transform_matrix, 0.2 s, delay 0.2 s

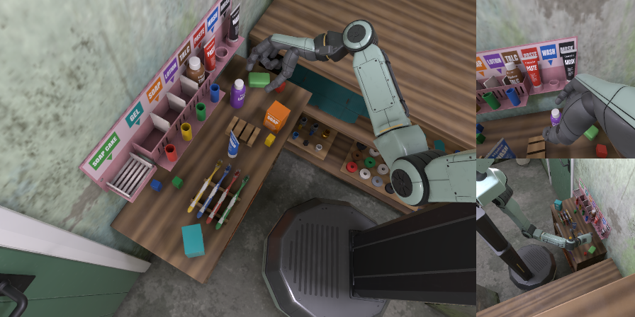R 453 -383 924, 50 46 -73, 69 -72 2, 40, tips 19 16 148, 19 97 150, 8 52 89, -14 48 79. Camera 504 155 1654, -3 -37 -93, -99 -11 7
matrix: 0.519 0.691 0.503 0.453 0.515 -0.722 0.461 -0.383 0.682 0.020 -0.731 0.924; gripper: 0.040; thumb: 0.019 0.016 0.148; index: 0.019 0.097 0.150; middle: 0.008 0.052 0.089; ring: -0.014 0.048 0.079

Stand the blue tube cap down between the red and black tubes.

matrix: 0.415 0.838 0.354 0.381 0.640 -0.546 0.541 -0.363 0.647 0.002 -0.763 0.879; thumb: 0.020 0.016 0.148; middle: 0.008 0.053 0.089; ring: -0.014 0.048 0.080
